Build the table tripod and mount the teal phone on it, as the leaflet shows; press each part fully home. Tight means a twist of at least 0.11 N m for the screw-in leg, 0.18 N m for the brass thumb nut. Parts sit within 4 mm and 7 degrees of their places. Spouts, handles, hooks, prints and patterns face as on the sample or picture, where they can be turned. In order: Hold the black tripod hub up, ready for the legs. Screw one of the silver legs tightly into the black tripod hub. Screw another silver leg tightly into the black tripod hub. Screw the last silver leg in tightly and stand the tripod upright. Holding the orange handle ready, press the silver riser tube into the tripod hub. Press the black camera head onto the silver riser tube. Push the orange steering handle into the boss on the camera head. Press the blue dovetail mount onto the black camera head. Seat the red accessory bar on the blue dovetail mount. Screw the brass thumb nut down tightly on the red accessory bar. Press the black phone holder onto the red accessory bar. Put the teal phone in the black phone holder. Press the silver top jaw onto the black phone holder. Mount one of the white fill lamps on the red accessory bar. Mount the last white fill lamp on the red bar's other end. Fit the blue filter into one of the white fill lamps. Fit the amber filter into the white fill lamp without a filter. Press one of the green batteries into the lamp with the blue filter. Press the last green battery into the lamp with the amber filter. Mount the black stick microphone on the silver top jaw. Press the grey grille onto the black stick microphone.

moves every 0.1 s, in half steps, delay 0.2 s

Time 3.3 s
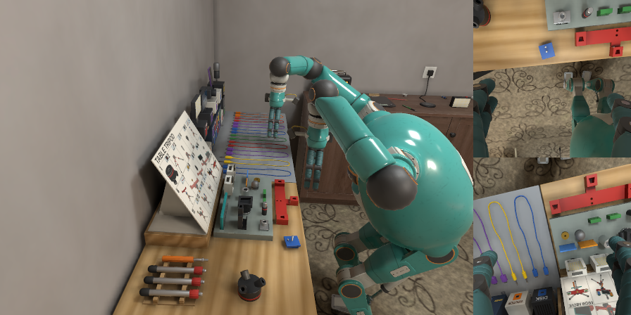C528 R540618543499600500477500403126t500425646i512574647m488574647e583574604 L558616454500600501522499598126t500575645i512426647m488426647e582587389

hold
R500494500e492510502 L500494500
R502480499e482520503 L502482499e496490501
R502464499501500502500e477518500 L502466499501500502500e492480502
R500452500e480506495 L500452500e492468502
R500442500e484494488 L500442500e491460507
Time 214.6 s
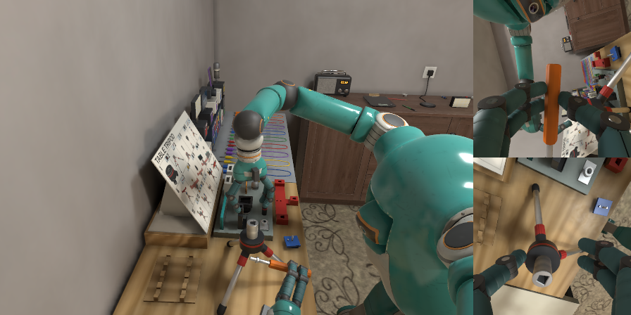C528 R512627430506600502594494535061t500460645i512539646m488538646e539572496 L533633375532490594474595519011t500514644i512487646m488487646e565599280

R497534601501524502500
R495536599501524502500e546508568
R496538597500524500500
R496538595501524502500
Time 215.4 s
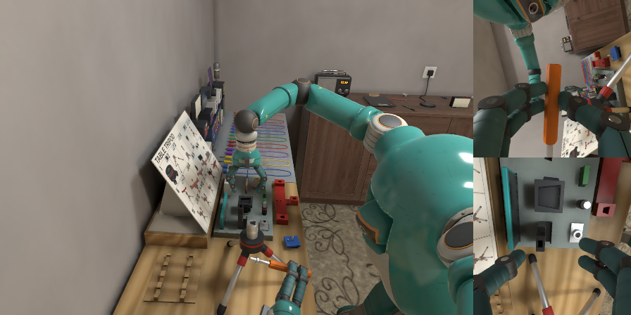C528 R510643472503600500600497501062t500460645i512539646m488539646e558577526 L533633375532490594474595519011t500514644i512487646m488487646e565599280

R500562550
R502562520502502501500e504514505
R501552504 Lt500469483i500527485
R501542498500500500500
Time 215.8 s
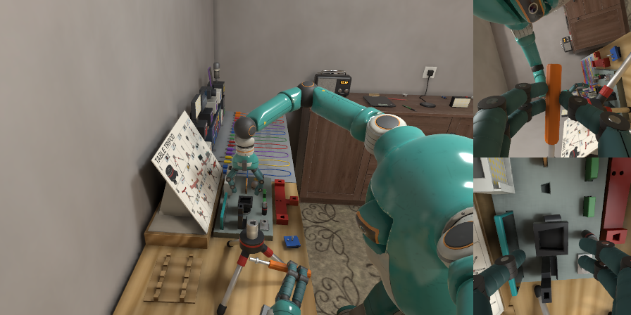C528 R510656486503600499600497493062t500460645i512539646m488539646e565582533 L533633375532490594474595519011t500515645i512488645m488488646e565599280

R502536499
R500528500
R500516500
hold
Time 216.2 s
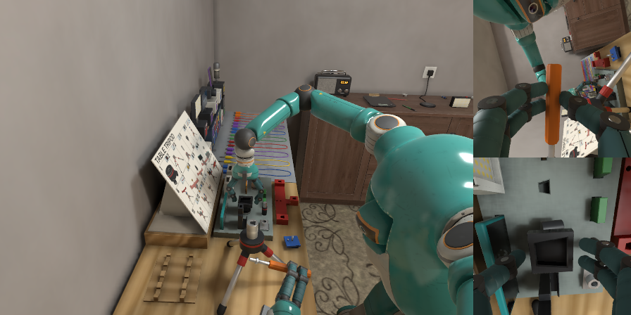C528 R510664486503600500600497493062t500460645i512539646m488539646e564585533 L533633375532490594474595519011t500515645i512488645m488488646e565599280

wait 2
Rt500505500i500495500m500495500
hold
R500500500t500505500i500495500
Rt500505500i500495500m500495500
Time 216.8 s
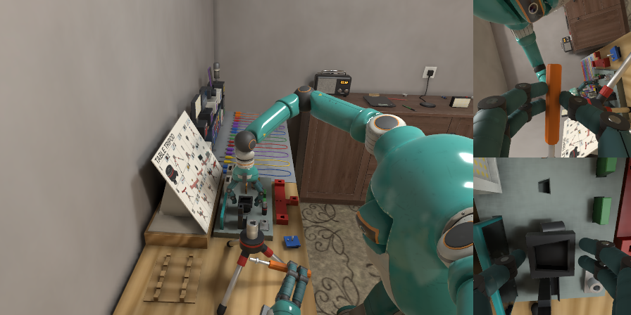C528 R510666486503600500600497493061t500460645i512539646m488538646e564586533 L533633375532490594474595519011t500515645i512488645m488488646e565599280

Rt500505500i500495500
Rt500505500i500495500m500496500
Rt500501500i500499500m500500501 Li500526486m500528484
Rt500514496i500490498m500490498
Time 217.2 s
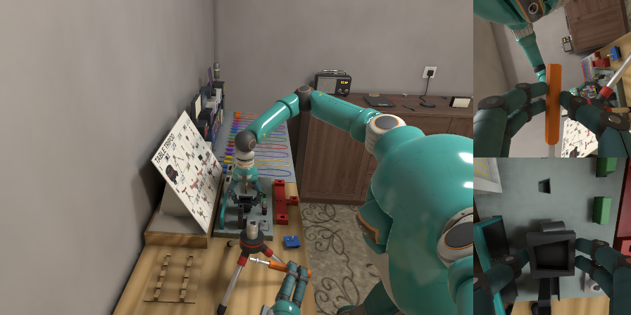C528 R510666486503600500600497493049t500466645i512533647m488533646e564586533 L533633375532490594474595519011t500515645i512488645m488488646e565599280

Rt500528490i500479494m500479494
Rt500537484i500471490m500471490
R500490500t500536485i500471491m500472491
R500470500t500536485i500470491m500471491
R498444494
R501420487
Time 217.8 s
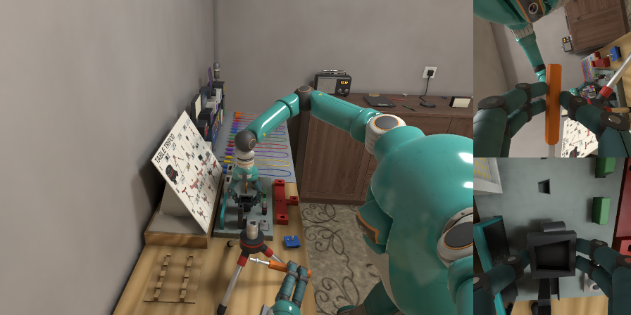C528 R510665486503600500600497493045t500469644i512531646m488531646e564586533 L533633375532490594474595519011t500515645i512488645m488488646e565599280

R501408473
R501408454
R502414435
R502420427502500499500e467468466
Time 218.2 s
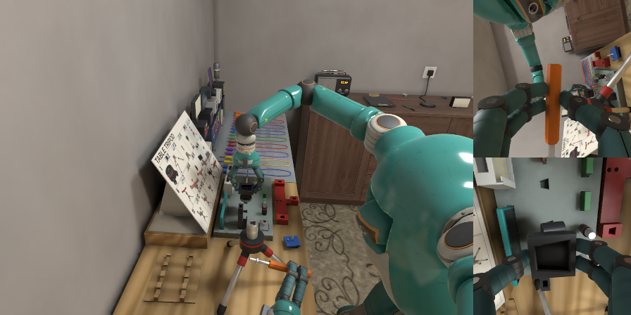C528 R510648482503600500600497493045t500469644i512531646m488531646e565580533 L533633375532490594474595519011t500515645i512488645m488488646e565599280

R503426422e463466458
R504428418e462464453 Lt500468482
R505432413
R504436412
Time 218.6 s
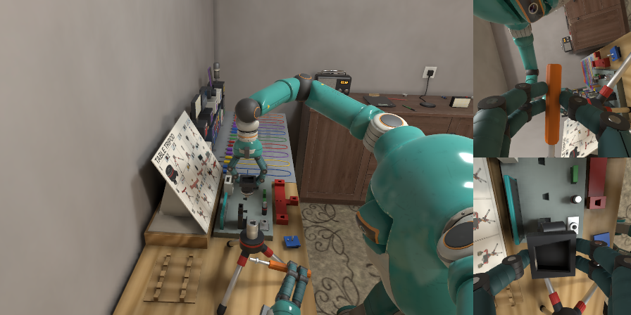C528 R511631466503600500600497493045t500469644i512531646m488531646e558573526 L533633375532490594474595519011t500515645i512488645m488488646e565599280

R504440410
R504442410500500500500
R503442408
R503444408
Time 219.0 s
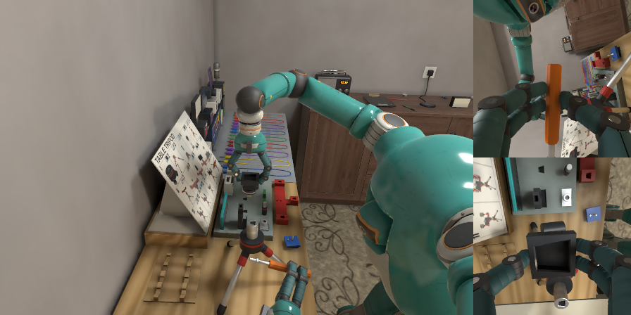C528 R512619450503600501600497493045t500469644i512531646m488531646e550567513 L533633375532490594474595519011t500515645i512488645m488488646e565599280

R505450407
R504454405501500502500
R505470413
R503494431
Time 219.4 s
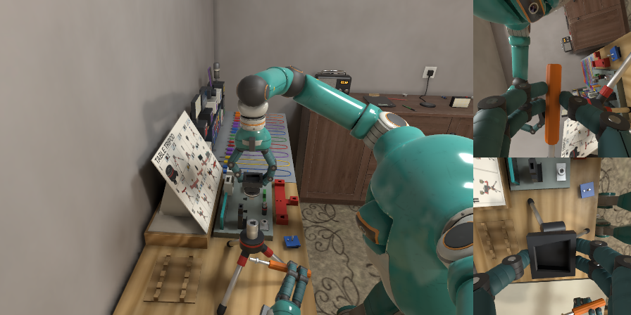C528 R513606427503600501600497493045t500469644i512531646m488531646e543561497 L533633375532490594474595519011t500515645i512488645m488488646e565599280

R503516458500500500500
R499526484e494506487
R499522498e498504501
hold
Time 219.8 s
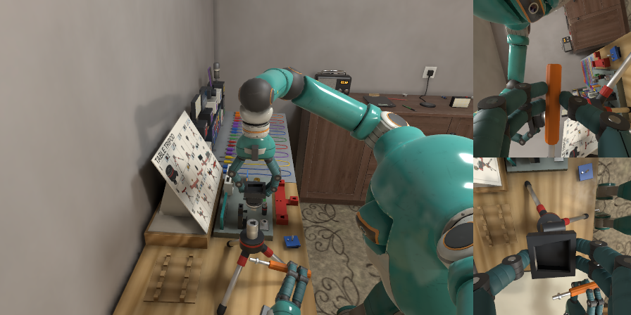C528 R514606414503600502600498493045t500469644i512531646m488531646e539559483 L533633375532490594474595519011t500515645i512488645m488488646e565599280

hold
R500500500
Lt500468481i500525487
R500508500
R500520500
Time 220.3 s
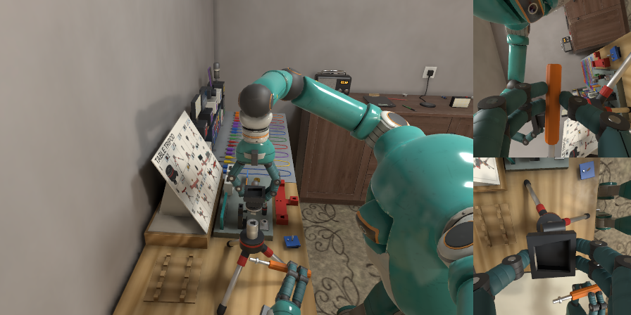C528 R514608414502600501600498493045t500469644i512531646m488531646e539560483 L533633375532490594474595519011t500515645i512488645m488488646e565599280

R500528500
R500528500502500499500
R500522500
R500516500
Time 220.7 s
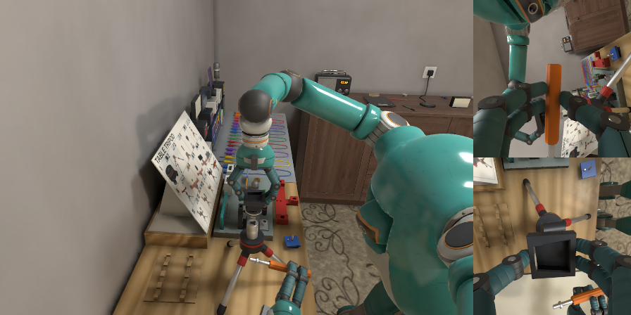C528 R514612414502600501600498493045t500469644i512531646m488531646e538561484 L533633375532490594474595519011t500515645i512487645m488488646e565599280

R500514500
R500512500
R500508500
hold
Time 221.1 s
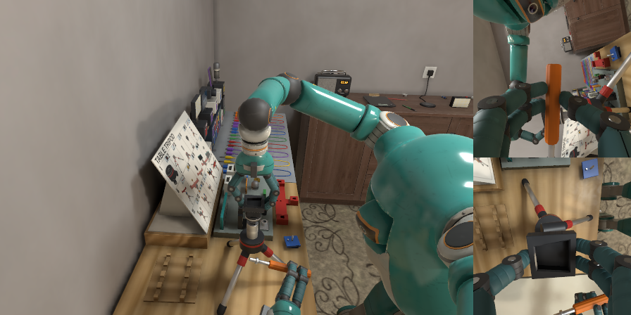C528 R514616414503600502600497493045t500469644i512531646m488531646e538563484 L533633375532490594474595519011t500515645i512487645m488488646e565599280

hold
hold
R500504500
R500508500
R500512500
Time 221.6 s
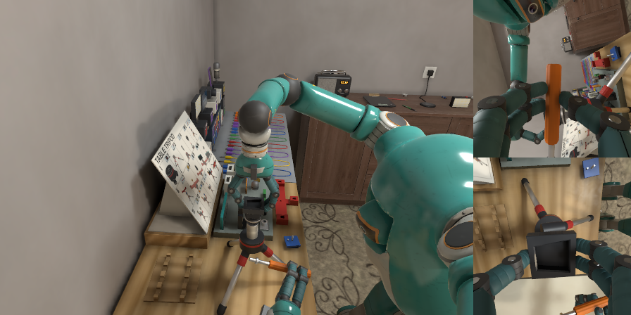C528 R514617414503600502600498493045t500469644i512531646m488531646e538564484 L533633375532490594474595519011t500515645i512487645m488488646e565599280

R500514500
R501518502
R501520502
R500516500
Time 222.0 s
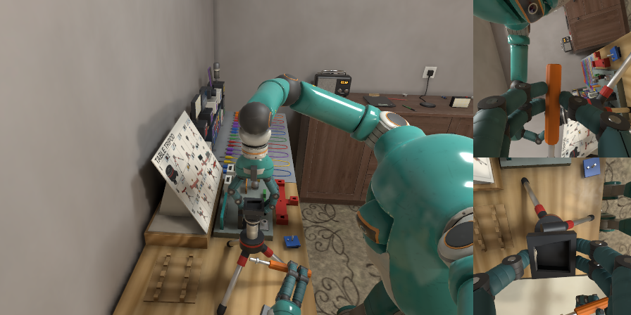C528 R514618414502600502600498493045t500469644i512531646m488531646e537564484 L534633375532490594474595519011t500515645i512487645m488488646e565599280

R500520500
R500522500
R501526502
R501530502
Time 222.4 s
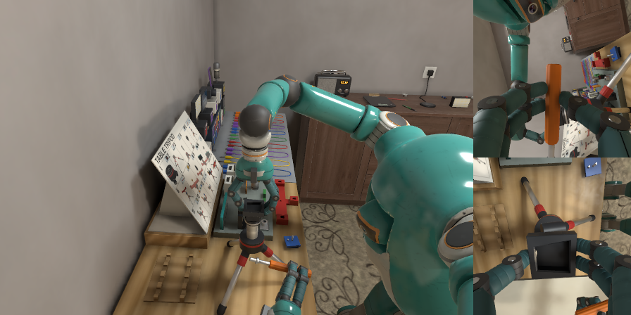C528 R514619414502600502600498493045t500469644i512531646m488531646e537565484 L534633375532490594474595519011t500515645i512487645m488488646e565599280

R498500501500500500500
hold
hold
hold
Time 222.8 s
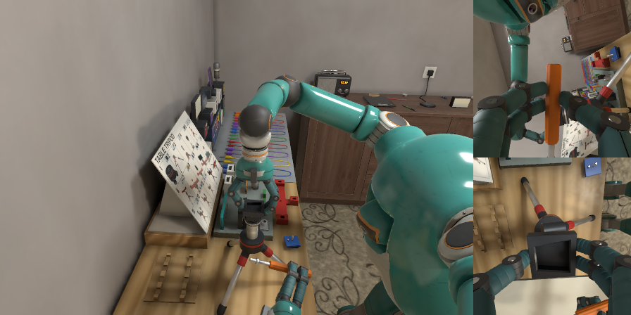C528 R514619414502600502600498493045t500469644i512532646m488532646e537565484 L534633375532490594474595519011t500515645i512487645m488488646e565600280

R500502500
hold
R500502500499498498500
R502502501501498498500
hold
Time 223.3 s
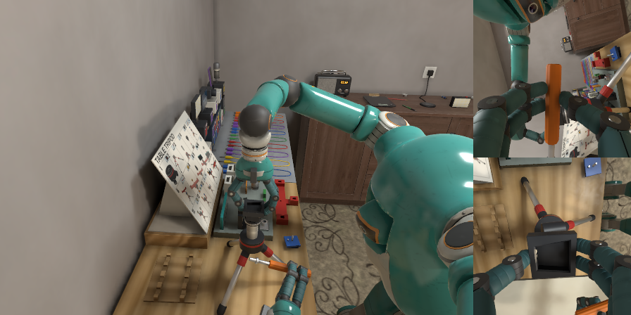C528 R514619414502600502600498493045t500469644i512532646m488531646e537565484 L533633375532490594474595519011t500515645i512487645m488488646e565599280

hold
Rt500531488i500474492m500475493
Rt500514497i500489498m500489498
Rt500499500i500501500m500501500 Lt500467481i500525488m500527485
Rt500498500i500502500m500502500
Rt500498500i500503500m500503500
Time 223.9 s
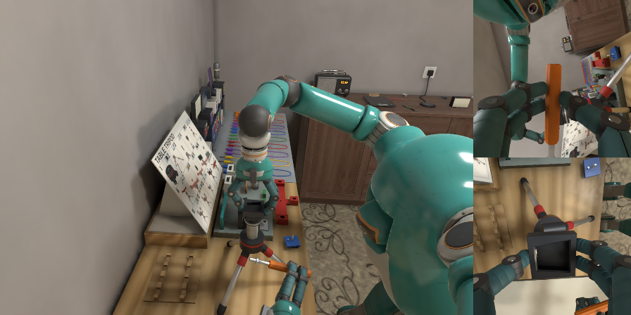C528 R514619414503600502600497493046t500468644i512532646m488532646e537565484 L533633375532490594474595519011t500515645i512487645m488488646e565599280

Rt500497500i500504500m500504500
Rt500494500i500506500m500506500
Rt500493501
Rt500495501
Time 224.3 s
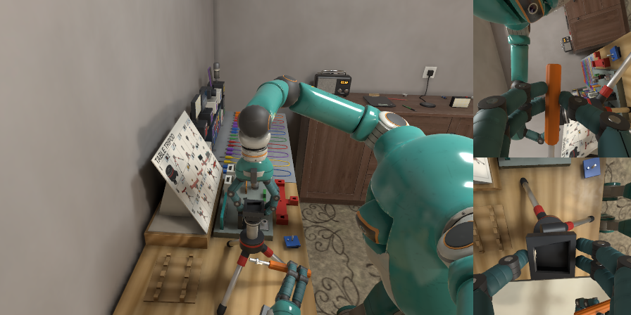C528 R514619415503600503600497493052t500465644i512535646m488534646e537565484 L533633375532490594474595519011t500515645i512487646m488488646e565599280

Rt500498501
hold
hold
R500488500
R500476500
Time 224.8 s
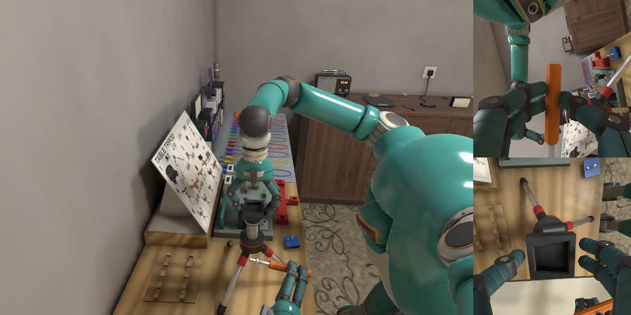C528 R514619415503600503600497494063t500459646i512539646m488539646e537565484 L533633375532490594474595519011t500515645i512487646m488488646e565599280

R500474500
R500480500t500504500i500496500m500496500
R502488499497500505500t500512500i500488500m500488500
R502494499494500510500t500512500
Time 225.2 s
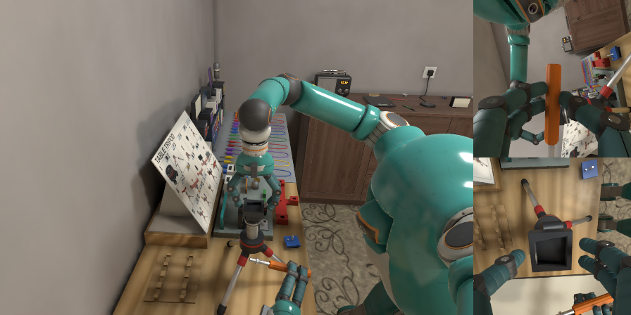C528 R514615415503600502600497494063t500459646i512539646m488539646e538564484 L533633375532490594474595519011t500515645i512487646m488488646e565599280

Rt500512500i500488500m500488500
Rt500501500i500499500m500499500
Rt500510497i500492498m500493498
Rt500504500i500497500m500498500
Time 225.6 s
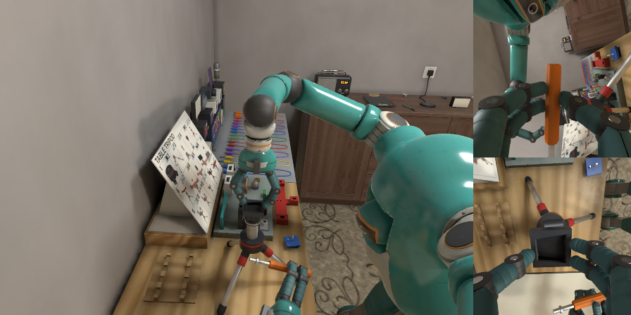C528 R514614415499600500600501494038t500472646i512527647m488527646e539562486 L534633375532490594474595519011t500515645i512487646m488488646e565599280

Rt500505500i500496500m500496500
Ri500497501m500498501
Rt500507498i500495499m500495499
R500502500t500501500i500498500m500498500
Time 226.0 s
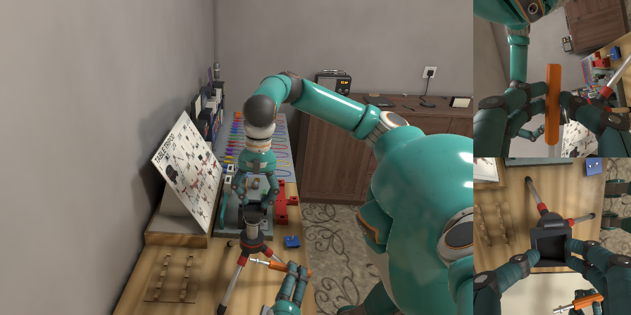C528 R514614414499600500600501494030t500477645i512524646m488524646e538562486 L533633375532490594474595519011t500515645i512487646m488488646e565599280

R500506500t500508498i500495499m500495499
R500510500t500497501i500501501m500500501
R500512500
R500512500m500502501
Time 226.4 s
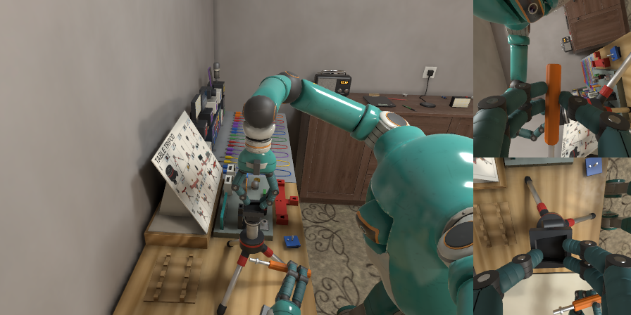C528 R514614414499600500600501494023t500481644i512520646m488521646e538563486 L533633375532490594474595519011t500515645i512487646m488488646e565599280

R500516500t500494501i500504501m500503501
R498520501t500494502m500504502
R498524501t500493502i500505501
R498528501t500492503i500506502m500505502
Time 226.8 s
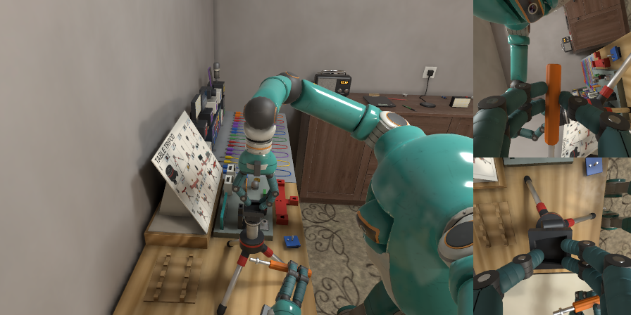C528 R514615414499600500600501494020t500482644i512518645m488519645e538563486 L534633375532490594474595519011t500515645i512487646m488488646e565599280

R496532501t500491503m500506502
R496530501t500490503i500508503m500507503
R498534501m500509504
R498502499500500500500t500489504i500510504
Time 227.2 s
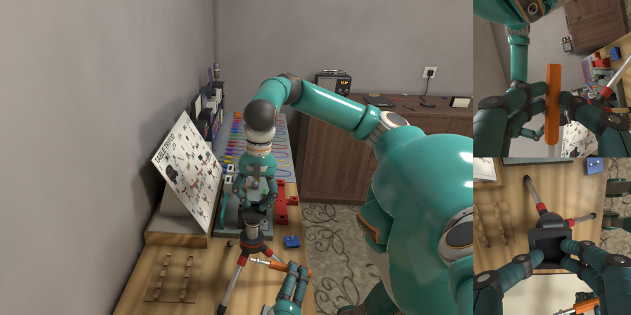C528 R514616414499600500600501493019t500481644i512518645m488517645e538564486 L534633375532490594474595519011t500515645i512487646m488488646e565599280

Rt500488504m500511504
R498504501i500511504m500512504 Lt500467480m500527486
Rt500488503i500510503
Rt500487503i500511503m500511503 L500500500
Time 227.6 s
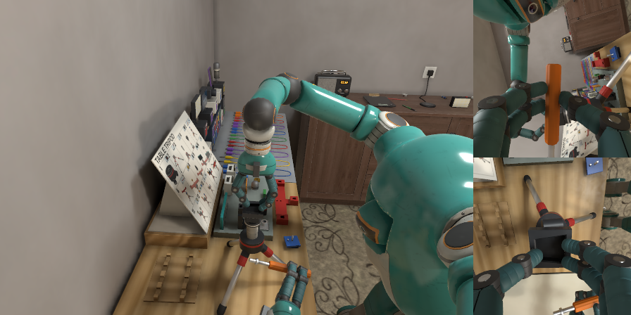C528 R514616414499600500600501493021t500480645i512519646m488519646e538564486 L533633375532490594474595519011t500515645i512487646m488488646e565600280

Rm500510502
Rt500502499
R504508501504498499500t500508498m500509501
R506508500
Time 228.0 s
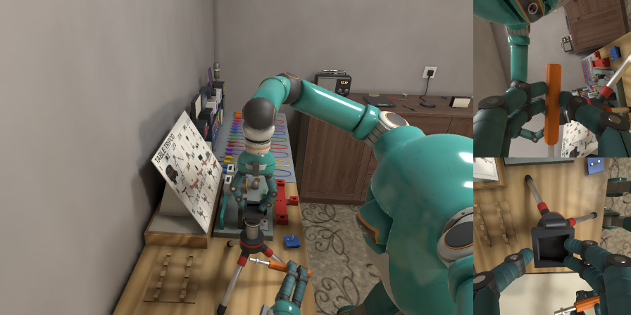C528 R514615414498600499600502493036t500468648i512522647m488522647e538563486 L533633375532490594474595519011t500515645i512487646m488487646e565599280

Ri500507502
R506506500
Rm500506501
Rt500501499i500506501m500504501
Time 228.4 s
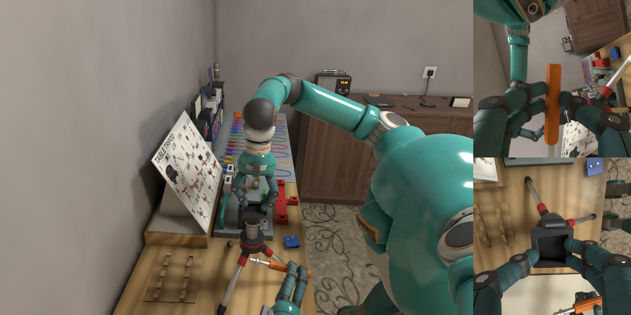C528 R514615414499600501600501494030t500476646i512523647m488524647e538563486 L533633375532490594474595519011t500515645i512487646m488487646e565599280

R502506499t500502499m500497499
Rt500503499i500506501m500493499
Rt500505499i500497500m500494498
Rt500511497i500492498m500492498
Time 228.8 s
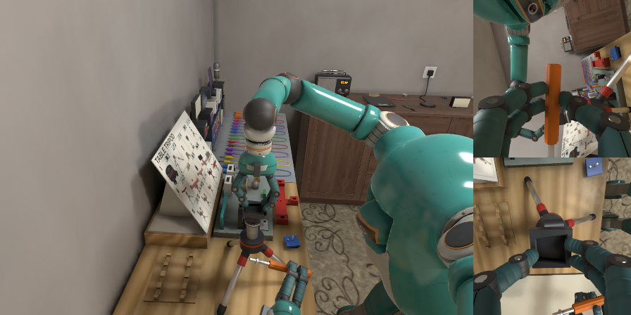C528 R514616414499600501600501494032t500475646i512523647m488528648e538563485 L533633375532490594474595519011t500515645i512487646m488487646e565599280

Rt500516495i500487496m500489496
Rt500515495
Rt500514495i500494498m500490497
R502502501t500511496i500500501m500491497
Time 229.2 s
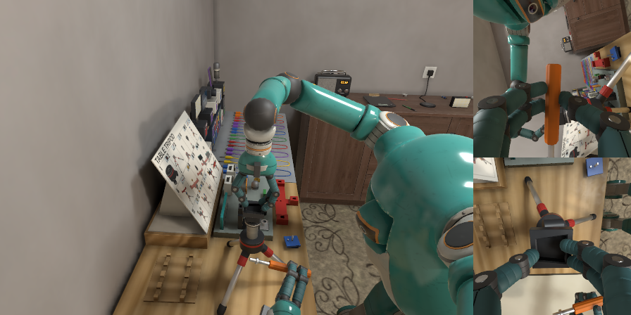C528 R514616414498600501600502494027t500476646i512515645m488526647e538563485 L533633375532490594474595519011t500515645i512487646m488487646e565599280

R502500501t500510497i500503501m500492498
R502498499502500499500t500506498i500506502m500494499
Rt500495500i500515503m500503500
Rt500484500i500524502m500512500
R502498501t500482500i500524501m500515500
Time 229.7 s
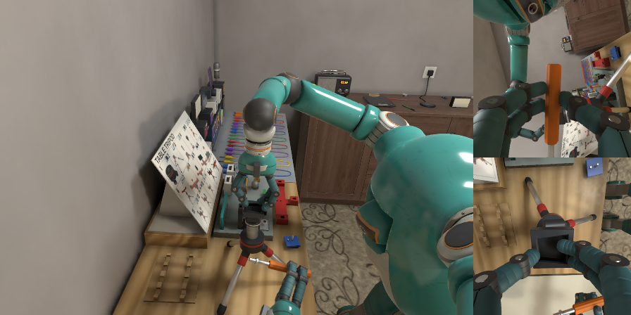C528 R514616414499600502600502494027t500477645i512515645m488527647e538563485 L533633375532490594474595519011t500515645i512487646m488487646e565599280

Rt500485500
Rt500493500
hold
hold
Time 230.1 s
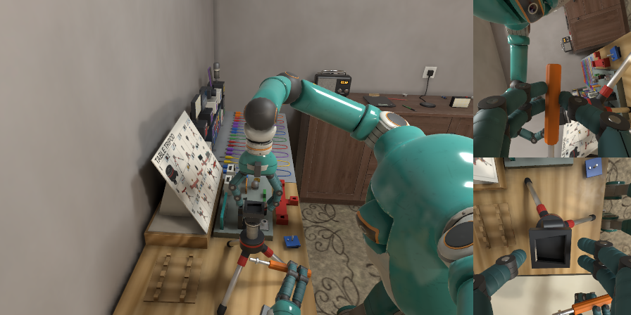C528 R515615415499600502600502494063t500459645i512539647m488540647e538563485 L533633375532490594474595519011t500515645i512487646m488487646e565599280

R500508500499500498500
R500518500497502497500
R501526502497504497500
R499524502498506499500
R501518502498504499500
